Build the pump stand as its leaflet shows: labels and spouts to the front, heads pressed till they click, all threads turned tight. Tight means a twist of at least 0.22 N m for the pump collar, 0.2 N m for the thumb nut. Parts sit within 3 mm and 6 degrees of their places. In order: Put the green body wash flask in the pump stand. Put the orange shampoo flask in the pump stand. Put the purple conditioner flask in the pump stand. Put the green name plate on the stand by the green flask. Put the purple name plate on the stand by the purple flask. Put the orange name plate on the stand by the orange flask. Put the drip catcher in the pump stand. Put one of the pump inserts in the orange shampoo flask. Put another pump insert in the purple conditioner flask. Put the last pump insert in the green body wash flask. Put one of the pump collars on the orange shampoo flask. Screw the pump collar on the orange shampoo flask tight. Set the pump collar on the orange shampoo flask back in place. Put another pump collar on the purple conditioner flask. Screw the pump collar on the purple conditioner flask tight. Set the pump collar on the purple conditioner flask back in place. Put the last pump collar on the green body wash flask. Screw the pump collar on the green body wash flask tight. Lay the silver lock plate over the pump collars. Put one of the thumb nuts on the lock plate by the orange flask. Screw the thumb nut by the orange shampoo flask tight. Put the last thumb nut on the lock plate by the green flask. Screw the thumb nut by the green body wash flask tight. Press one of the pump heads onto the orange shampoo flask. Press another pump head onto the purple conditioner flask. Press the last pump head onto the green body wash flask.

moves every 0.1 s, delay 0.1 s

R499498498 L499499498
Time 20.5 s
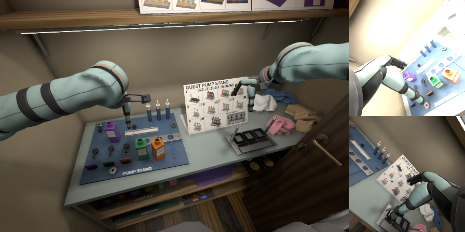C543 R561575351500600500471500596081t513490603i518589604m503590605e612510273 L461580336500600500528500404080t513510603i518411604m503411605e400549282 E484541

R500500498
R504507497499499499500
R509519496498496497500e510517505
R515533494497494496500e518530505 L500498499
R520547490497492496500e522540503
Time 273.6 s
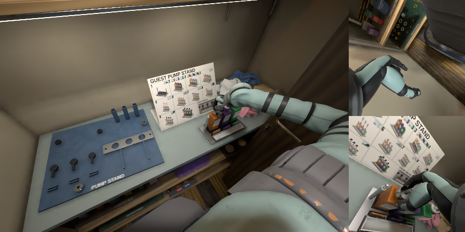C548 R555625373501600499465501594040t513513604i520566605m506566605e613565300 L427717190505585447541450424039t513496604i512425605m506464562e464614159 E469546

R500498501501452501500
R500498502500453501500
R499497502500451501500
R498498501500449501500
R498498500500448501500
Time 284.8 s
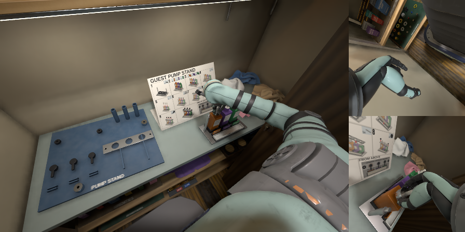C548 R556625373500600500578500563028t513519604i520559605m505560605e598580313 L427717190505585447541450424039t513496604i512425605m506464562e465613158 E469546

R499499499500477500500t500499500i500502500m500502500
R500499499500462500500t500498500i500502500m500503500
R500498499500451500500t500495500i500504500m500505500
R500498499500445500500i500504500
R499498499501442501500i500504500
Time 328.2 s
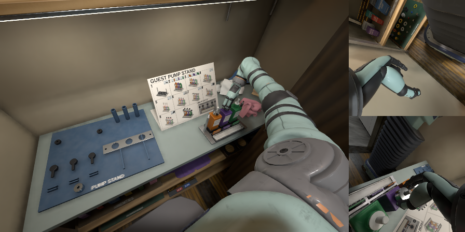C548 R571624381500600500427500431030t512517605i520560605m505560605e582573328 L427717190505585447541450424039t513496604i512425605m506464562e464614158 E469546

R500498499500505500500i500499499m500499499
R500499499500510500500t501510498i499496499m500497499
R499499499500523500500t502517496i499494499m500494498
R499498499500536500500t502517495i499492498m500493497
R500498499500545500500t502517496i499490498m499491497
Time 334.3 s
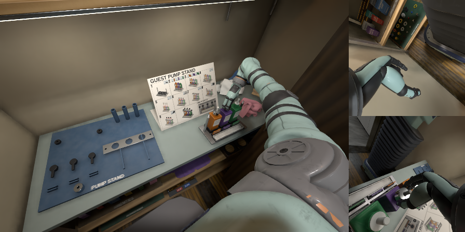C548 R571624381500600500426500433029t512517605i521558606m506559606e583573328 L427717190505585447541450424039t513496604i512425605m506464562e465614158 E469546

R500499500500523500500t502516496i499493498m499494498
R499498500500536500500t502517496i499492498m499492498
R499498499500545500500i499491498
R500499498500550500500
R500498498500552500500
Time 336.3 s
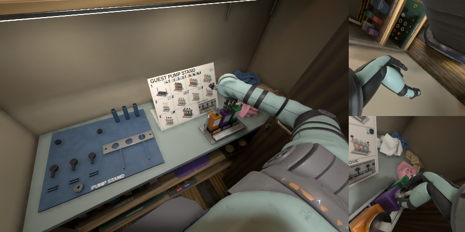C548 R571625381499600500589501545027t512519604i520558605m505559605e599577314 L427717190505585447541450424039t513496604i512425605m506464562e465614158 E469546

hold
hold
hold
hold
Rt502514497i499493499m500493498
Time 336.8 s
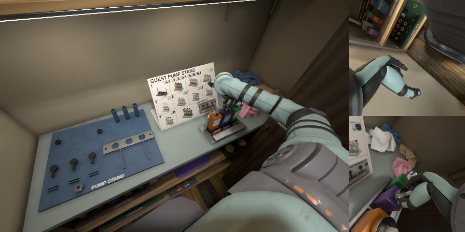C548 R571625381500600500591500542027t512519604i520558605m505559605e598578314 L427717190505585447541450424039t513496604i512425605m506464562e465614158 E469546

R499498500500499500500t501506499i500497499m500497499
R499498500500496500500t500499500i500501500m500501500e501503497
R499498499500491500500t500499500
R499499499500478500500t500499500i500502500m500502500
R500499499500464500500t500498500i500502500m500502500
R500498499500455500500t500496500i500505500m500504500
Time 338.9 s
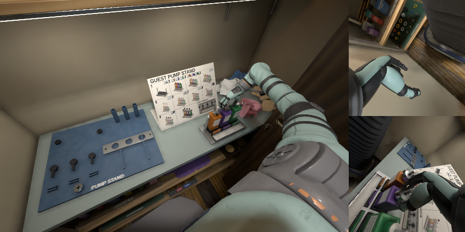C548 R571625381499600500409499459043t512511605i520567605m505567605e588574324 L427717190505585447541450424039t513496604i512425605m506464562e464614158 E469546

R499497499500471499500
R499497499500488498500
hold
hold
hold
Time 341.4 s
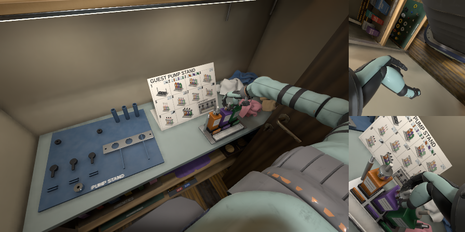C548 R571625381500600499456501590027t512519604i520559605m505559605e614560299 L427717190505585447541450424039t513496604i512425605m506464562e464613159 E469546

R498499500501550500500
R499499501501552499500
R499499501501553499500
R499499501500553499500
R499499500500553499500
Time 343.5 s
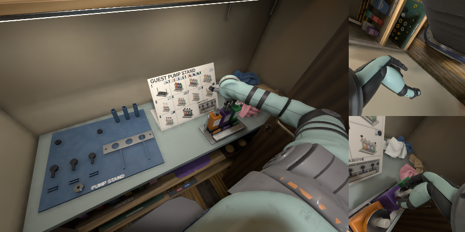C548 R571626381500600499564501577034t514516605i521563605m505562605e607572306 L427718190505585447541450424039t513496604i512425605m506464562e465614158 E469546

R499498499500443501500t499496500
R498498499500442501500t499499500
R499498500501446501500
R500497501501452501500
R501497502500453501500e498514500
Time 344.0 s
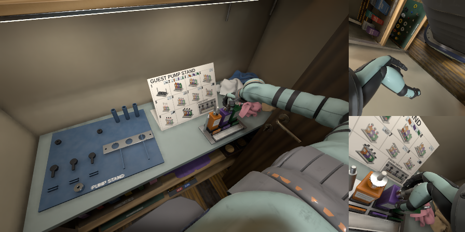C548 R571626381501600499466502594043t513511605i520567605m505567605e614559300 L427718190505585447541450424039t513496604i512425605m506464562e464614159 E469546

R500498502500448501500
R498499500500443502500
R497498500500441502500
R497498500500442501500
R497498500500443500500
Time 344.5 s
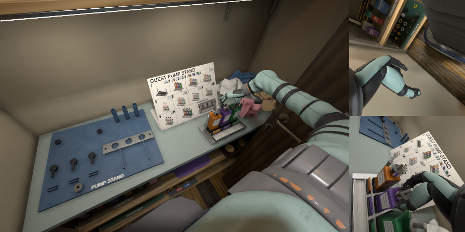C548 R571625381500600500402500520043t513512605i520567605m505567605e603574310 L427717190505585447541450424039t513496604i512425605m506464562e464613158 E469546

R498498500499445499500
R498497500499451499500
R499497500500465499500
R500498499500483498500
hold
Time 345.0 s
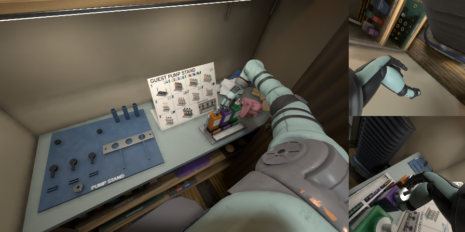C548 R571625381499600500419499441043t513512605i520567605m505567605e586573326 L427717190505585447541450424039t513496604i512425605m506464562e465613158 E469546

hold
hold
hold
Rt500503500i500497500m500497500
R499498500500501500500t500505500i500495500m500495500
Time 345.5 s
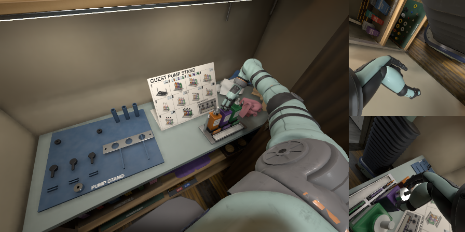C548 R571625381500600500420500440042t513512605i520567605m505566605e585573326 L427717190505585447541450424039t513496604i512425605m506464562e465613158 E469546

R499498499500502500500t500505500i500495500m500495500
Rt500505500i500494500m500495500
R499498499500501500500t500504500i500494500m500495500
R499498499500502500500t500504500i500494500m500495500
Rt500499500m500501500
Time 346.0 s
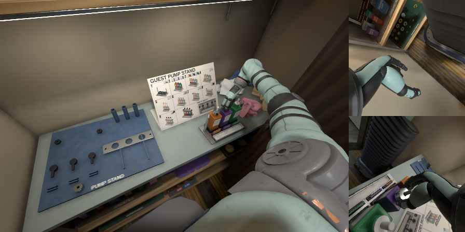C548 R571625381500600500418500442029t513517605i521558606m505559606e586573326 L427717190505585447541450424039t513496604i512425605m506464562e465613158 E469546

R500499499500502500500t501511498i499496499m500496499
R500499500500505500500t502522494i498492497m500491497
R499499500500510500500i498491497
R499498499500524500500t501519495
R500498499500538500500t502519494m499490496
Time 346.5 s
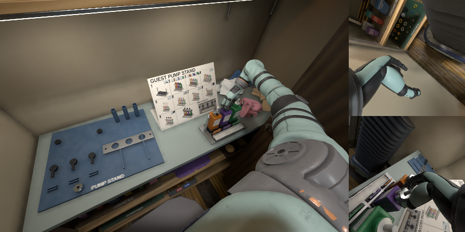C548 R571625381500600500408500460026t512519604i520558605m506559605e591574322 L427717190505585447541450424039t513496604i512425605m506464562e465613158 E469546

R500499499500547500500t503522493i498489497m499489496
R500499499501553500500t503524492i498487497m499488496
R500498499501555500500t503525491i498487496m500488495
R500499499501555501500
R500499500501553500500
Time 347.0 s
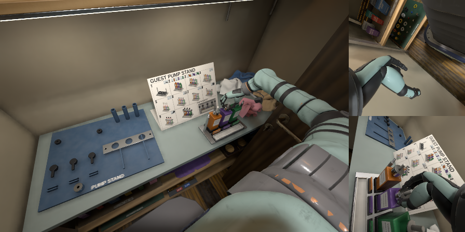C548 R571625381501600499415501553026t512520604i520557605m505559605e610569303 L427717190505585447541450424039t513496604i512425605m506464562e464613158 E469546

R499499500501549500500
R498499499501546501500e506464498
R497499498500543501500e502492498
R498499499500542500500
R500499501501543499500e496519503
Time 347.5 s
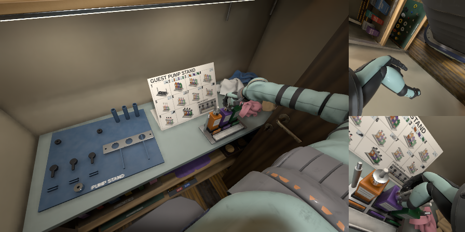C548 R571625381500600498485501599026t512520604i520557605m505559605e614559300 L427717190505585447541450424039t513496604i512425605m506464562e465614159 E469546

R500498501501539499500
R499498500501523499500
hold
hold
R499498499500502500500
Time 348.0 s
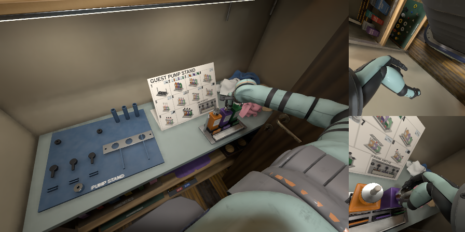C548 R571625381500600500521500598026t510520604i520557605m505559605e612564302 L427717190505585447541450424039t513496604i512425605m506464562e465614158 E469546

R499498500500508500500t507525492
R499498500500514500500
R499498499500517500500
R499498499500517499500
R499498500500510499500t510525491m499487495
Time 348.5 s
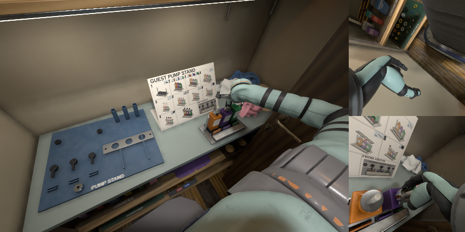C548 R571625381500600500543500590025t508520604i521557605m505560605e610567304 L427717190505585447541450424039t513496604i512425605m506464562e464614158 E469546

R499498500500504500500
R500498499
Rt512525491m500486495
hold
Rt513525491
R499498499500504500500
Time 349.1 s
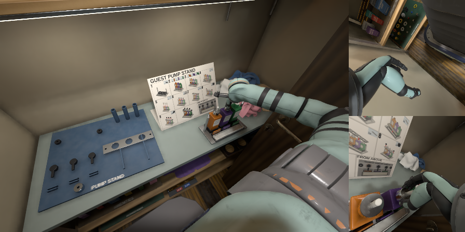C548 R571625381500600500546500589025t508520604i521557605m506560605e609568305 L427717190505585447541450424039t513496604i512425605m506464562e464614158 E469546

R499498499500511500500
R499498499500512499500t513526491i497487496
R499498500500507499500
hold
hold
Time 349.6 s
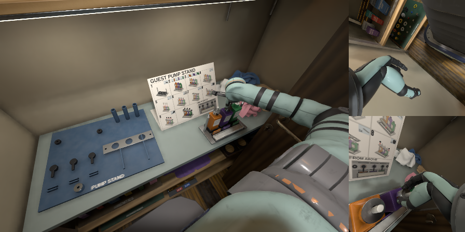C548 R571625381500600500556500583022t516522604i520554604m506559605e608570307 L427717190505585447541450424039t513496604i512425605m506464562e465614158 E469546

Rt500519494i499492498m499485495
Rt495504500i500498500m500496500
Rt494497502i501500501m500501501
R499499498499499500500t494487504i501508502m500509503
Rt495477505i501517502m500516503
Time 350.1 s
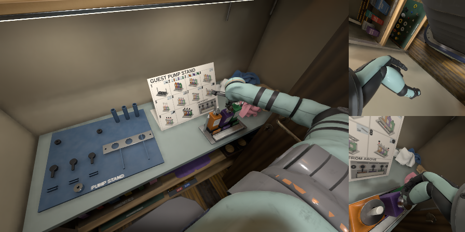C548 R571625381500600500557500582000t518538600i519548604m505550602e607570307 L427717190505585447541450424039t513496604i512425605m506464562e464614158 E469546

R500499498500499500500t495475504i501518501m500516502
R500499498500498500500t494474503
R500498498500498500500t494479500i500505500
R499498499500496500500
R499498500500494500500t499500500
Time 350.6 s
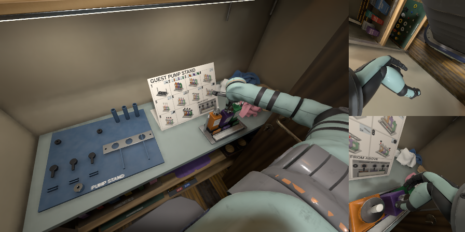C548 R571625381500600499554500584047t512507604i520567605m505567605e608569306 L427717190505585447541450424039t513496604i512425605m506464562e464614159 E469546

R499498500500483500500t501505500
R499498500500467500500t501506500
R499499499500457501500t501504500
R499498499500455501500
R500497500501467501500
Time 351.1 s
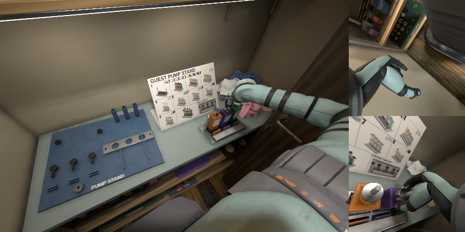C548 R571626381500600499504501600044t512511604i520567605m505567605e614561300 L427717190505585447541450424039t513496604i512425605m506464562e464614159 E469546

R499497501501485501500
hold
hold
R499499500
Rt500502500i500498500m500498500
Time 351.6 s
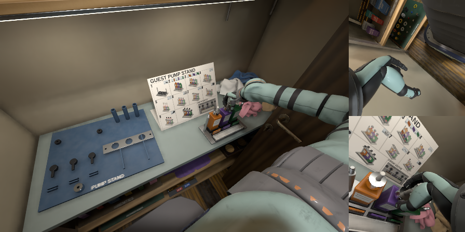C548 R571625381500600499482500598043t512511604i520567605m505567605e614559300 L427717190505585447541450424039t513496604i512425605m506464562e464614158 E469546

Rt500505500i500495500m500495500
R499499499500501500500
Rt500504500i500495500m500495500
R499498500500502499500t500504500i500495500m500495500
Ri500495500m500495500
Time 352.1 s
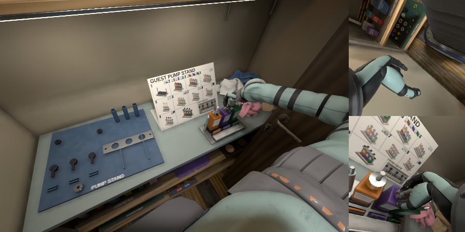C548 R571625381500600499483500599033t513516604i520562605m505561605e614559300 L427717190505585447541450424039t513496604i512425605m506464562e464614158 E469546

R499499500500502500500t500503500i500495500m500495500
R499499500500504500500i500499500m500499500
R499499499500508500500t501514497i499495499m500495498
R499499499500513500500t503524493i499490497m500491496
R499499500500517500500t503526491i499487496m500488495
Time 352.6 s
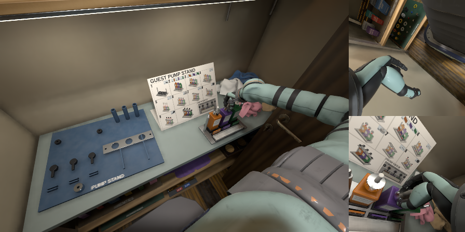C548 R571625381500600499494501600028t512519604i520559605m505559605e614561300 L427717190505585447541450424039t513496604i512425605m506464562e464614159 E469546

R499498500500519500500t504526491i498486496m499486495
R499498500500518499500t506526492
R499498500500512499500t509526491m499485494
hold
hold
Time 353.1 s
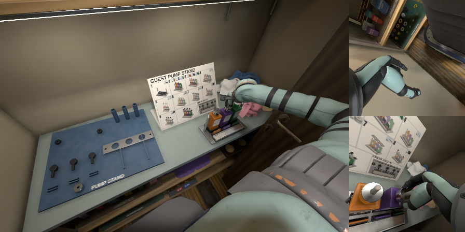C548 R571625381500600500521500598026t507520604i520556605m506559605e612564302 L427717190505585447541450424039t513496604i512425605m506464562e465614158 E469546

R499499499500511500500t511526491
R499499499500520500500
R499498500500515500500
Rt512526491i498490497m498483494
R500499499
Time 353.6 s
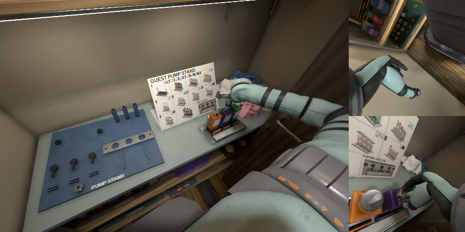C548 R571625381499600500539500592025t508520604i520555605m506560605e610566304 L427717190505585447541450424039t513496604i512425605m506464562e465614158 E469546

hold
R500499499500502499500t513527491
R500499499500506500500
R500499499500510500500
Rt514527491
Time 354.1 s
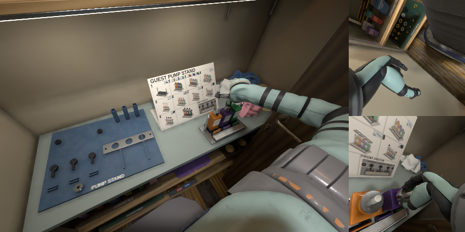C548 R571625381500600500543500590025t508520604i520555605m505560605e610567305 L427717190505585447541450424039t513496604i512425605m506464562e465614159 E469546

hold
R499499499500502500500
Rt500523492i499491498m500482493
R499498500t494506498m500493498
Rt494505498i500493498m500493498
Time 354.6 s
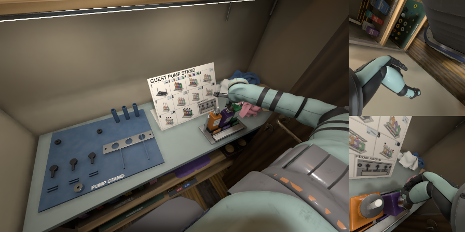C548 R571626381500600500548500588000t521542598i518548603m504548602e609568305 L427717190505585447541450424039t513496604i512425605m506464562e464613158 E469546

Rt495503498m500495498
Rt496493503i500502500m501504501
R499498498500499500500t495476506i501515502m501516503
Rt495469506i501522502m501519503
Rt495467504i501518501m500518502
